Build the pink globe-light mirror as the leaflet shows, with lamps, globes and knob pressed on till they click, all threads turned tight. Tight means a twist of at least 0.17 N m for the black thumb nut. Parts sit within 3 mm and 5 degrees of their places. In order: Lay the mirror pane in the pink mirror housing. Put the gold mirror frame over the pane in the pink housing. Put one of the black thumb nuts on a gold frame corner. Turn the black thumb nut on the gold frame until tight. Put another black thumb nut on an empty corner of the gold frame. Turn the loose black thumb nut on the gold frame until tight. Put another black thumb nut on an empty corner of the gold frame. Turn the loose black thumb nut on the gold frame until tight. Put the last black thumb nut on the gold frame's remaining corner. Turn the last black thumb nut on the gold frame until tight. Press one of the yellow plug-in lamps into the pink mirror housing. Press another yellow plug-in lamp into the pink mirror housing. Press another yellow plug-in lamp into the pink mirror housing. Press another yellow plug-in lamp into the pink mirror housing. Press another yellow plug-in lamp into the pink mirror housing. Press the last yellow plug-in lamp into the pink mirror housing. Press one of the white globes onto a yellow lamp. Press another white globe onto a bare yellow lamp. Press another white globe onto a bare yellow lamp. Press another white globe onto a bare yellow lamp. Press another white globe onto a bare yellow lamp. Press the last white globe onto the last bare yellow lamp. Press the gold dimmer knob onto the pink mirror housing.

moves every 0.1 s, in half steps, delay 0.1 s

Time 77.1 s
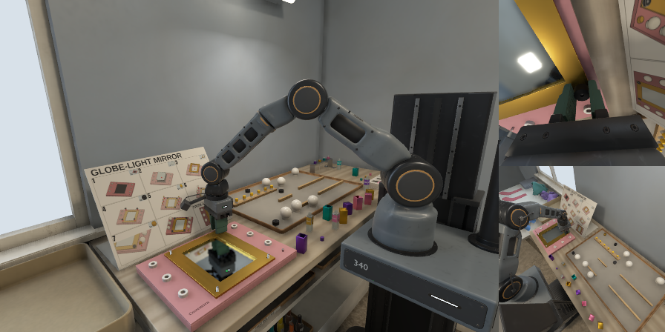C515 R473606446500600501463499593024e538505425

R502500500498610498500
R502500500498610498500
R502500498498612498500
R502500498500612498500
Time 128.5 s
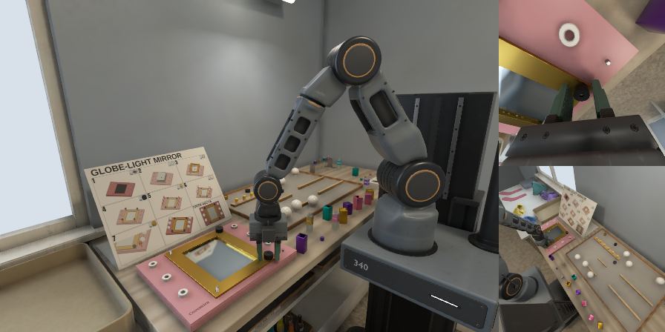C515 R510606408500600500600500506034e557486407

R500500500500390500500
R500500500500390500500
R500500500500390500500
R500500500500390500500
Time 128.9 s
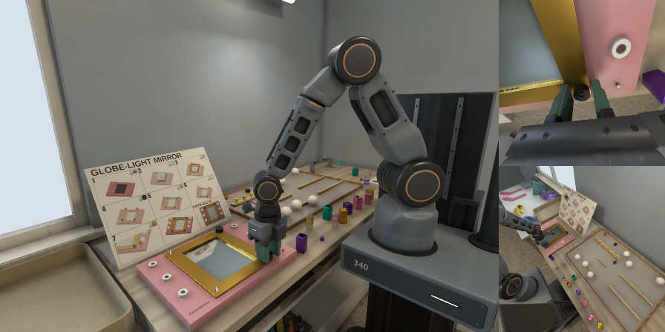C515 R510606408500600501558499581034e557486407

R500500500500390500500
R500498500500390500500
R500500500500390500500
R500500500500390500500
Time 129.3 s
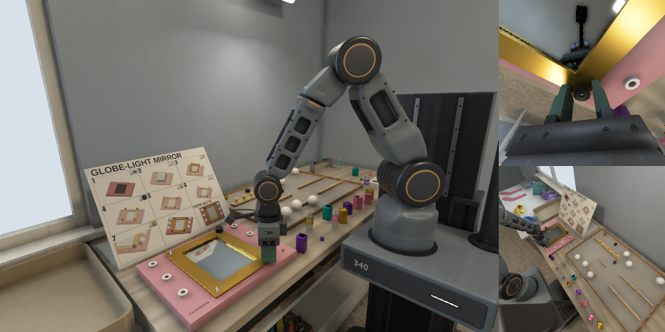C515 R510606408500600501493499600034e557486407

R500500500500390500500
R500500500500390500500
R500500500500390500500
R500500500500390500500
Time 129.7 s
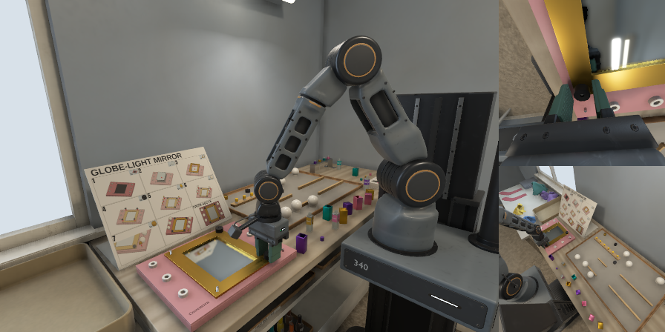C515 R510606408500600501418499557034e557485407

R498500500500390500500
R500500500500390500500
R500500500500390502500
R500500500498390502500
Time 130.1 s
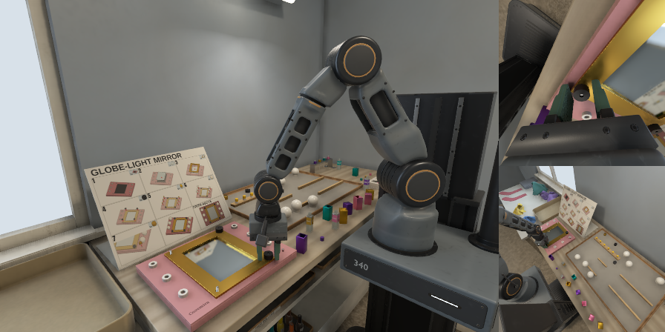C515 R510606408500600501400500492034e557486407

R500498500500390500500
R500500500500390500500
R500500500500390500500
R500500500500398500500
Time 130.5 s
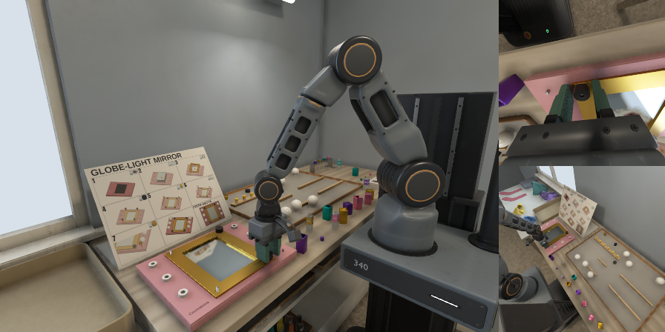C515 R510606408499600500443499418034e557485407

R500500500500434500500
R500500500500474500500
hold
hold
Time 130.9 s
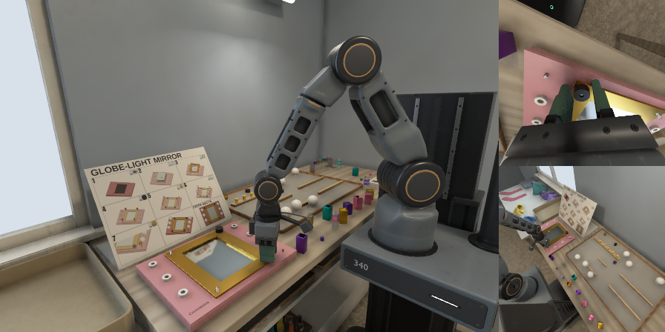C515 R510606408500600500479499402034e557485407

R500500500500500500484
hold
hold
hold
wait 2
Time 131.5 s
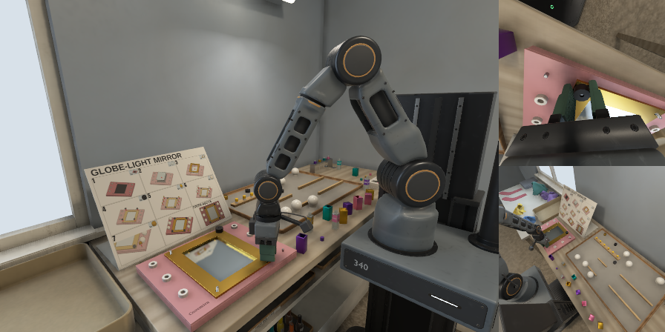C515 R510606408500600500479499402025e557485407

R500500500500524500500
R500500500500568500493
R500500500500600500500
R500500500500610500500
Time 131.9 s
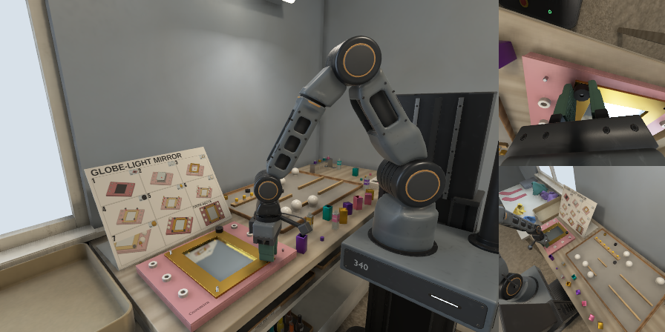C515 R510606408499600500450499413024e557485407

R500500500500612500500
R500500500500612500500
R500500500500612500500
R500500500500614500500
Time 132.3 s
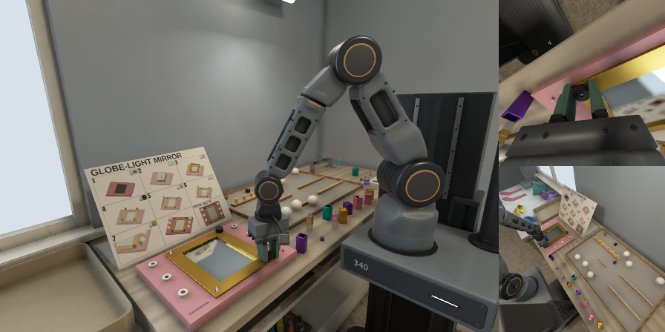C515 R510606408499600500403499475024e557485407

R500500500500614498500
R500500500500612498500
R500500500500612498500
R500500500500614498500
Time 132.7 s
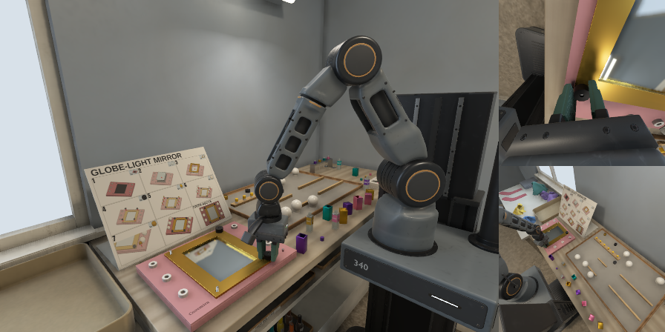C515 R510606408499600501410499544024e557485407

R500500500500614498500
R500500500500612500500
R500500500500612500500
R500500500500612500500
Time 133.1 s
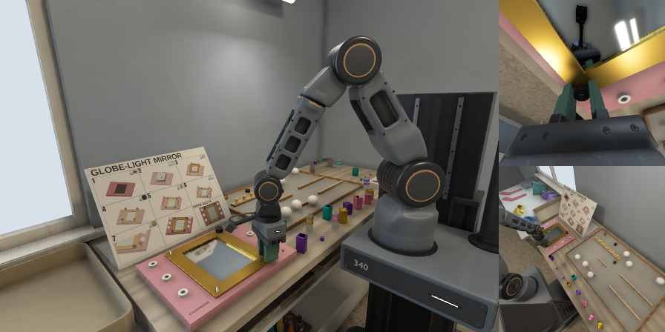C515 R510606408500600501479499598024e557486407

R500500500500612500500
R500500500500614500500
R500500500500616500500
R500500500500616500500
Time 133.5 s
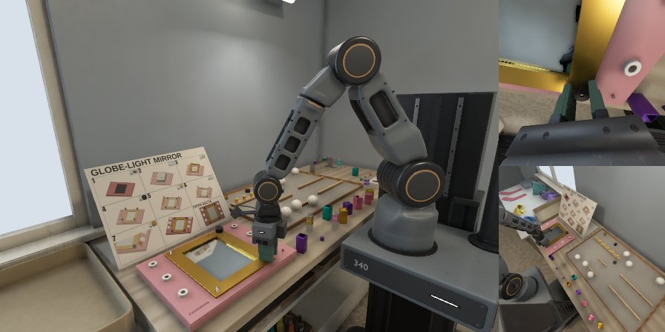C515 R510606408500600501547499588025e557486407

R500500500500616500500
R500500500500614500500
R500500498500592500500
R500500498500548500500
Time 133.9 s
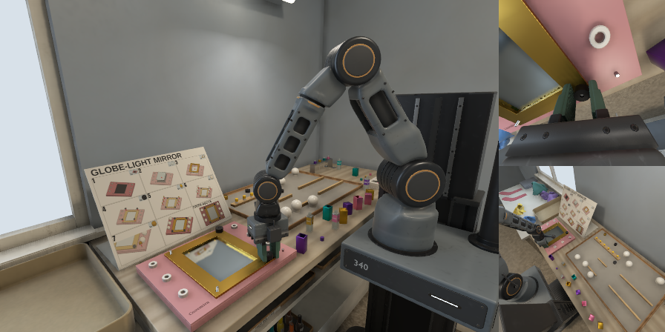C515 R510606408500600500598500518024e557486407

hold
hold
R500500500500502500510
hold
hold
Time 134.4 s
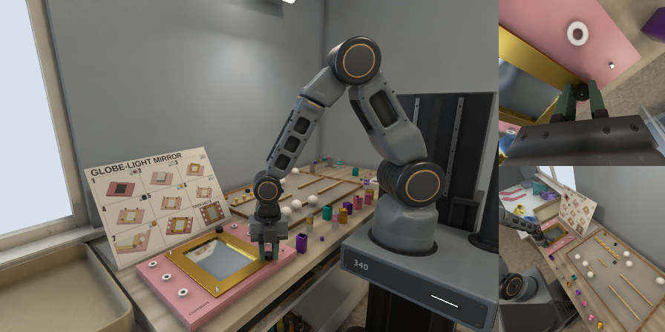C515 R510606408500600500600500507024e557486407

hold
hold
hold
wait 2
R500472500500500500506
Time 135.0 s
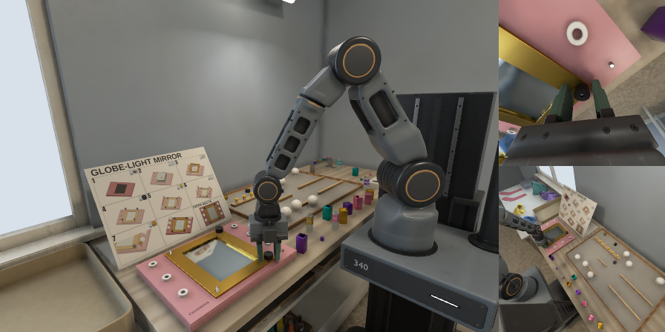C515 R510606408500600500600500506034e557486407

R500442502
R503414508
R504404522500496498500
R509418551498492498500
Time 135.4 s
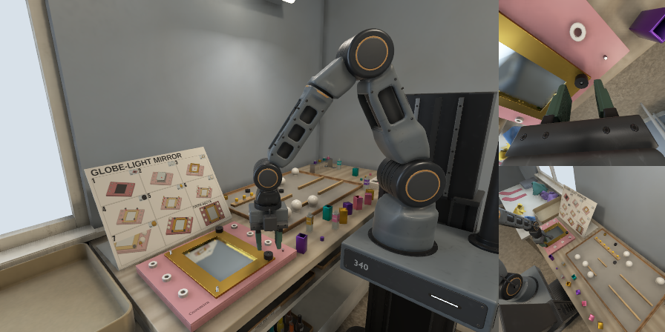C515 R511593409500600500600500507040e569480408

R515442583498486500500
R519470605500482500500
R520490611502482500500
R520500615502482500500
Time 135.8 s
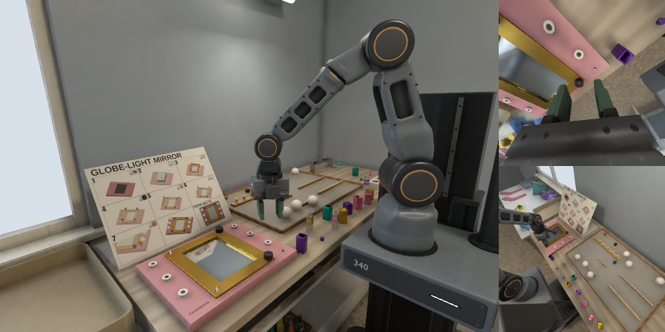C515 R513583424500600499599500515040e576478411

R520502617502480500500
R522502617502480500500
R522502617500480500500
R520502617500480500500
